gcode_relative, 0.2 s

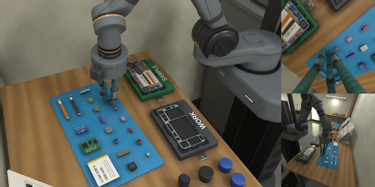R 509 -121 24, 1 -13 -99, -9 99 -13, 20. Base. Camera 698 519 648, -31 -67 -67, -91 42 0

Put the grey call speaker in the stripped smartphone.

G91 G1 X-1.2 Y1.1 Z7.5 A0.0 B0.0 C0.0 S17.5
